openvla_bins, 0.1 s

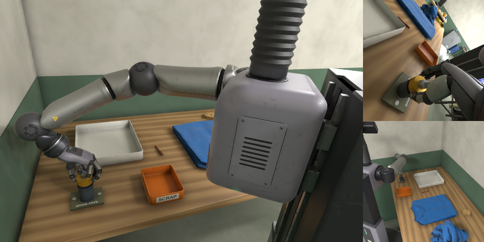R -275 161 659, -6 90 43, 96 -6 26, 35, tips 14 14 105, 20 61 106, 5 61 105, -9 36 47. Base. Camera 526, 7 -90 -43

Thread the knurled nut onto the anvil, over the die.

128 128 128 125 168 147 63 128 128 128 128 128 128 128 128 128 128 128 128 128 128 128
